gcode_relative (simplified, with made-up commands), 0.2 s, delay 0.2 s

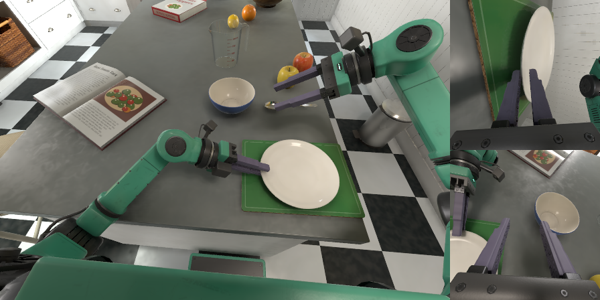R 494 -98 156, 11 81 -58, 98 0 19, 48. L 360 -71 30, 7 -88 -47, 7 -46 88, 13. Camera 125 5 452, 56 5 -82, 8 -100 0

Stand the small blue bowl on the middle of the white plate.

T1 G91 G1 X17.2 Y28.4 Z-19.0 A-4.0 B-0.5 C1.8 S44.0
T2 G91 G1 X-0.2 Y0.2 Z0.1
